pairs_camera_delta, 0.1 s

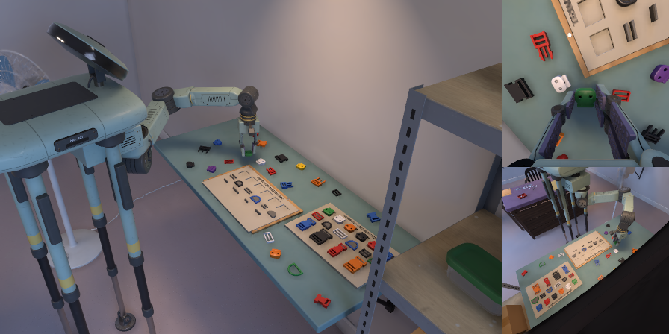R -10 -73 1867, 0 83 55, -99 9 -14, 35. Base. Camera 1042, 0 -83 -55

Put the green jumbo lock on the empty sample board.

position x=-5 y=+15 z=-20 rotation rx=+0.0 ry=+14.5 rz=+9.9 grip=-35 | base forward=+0 left=+0 turn_left=+0.0
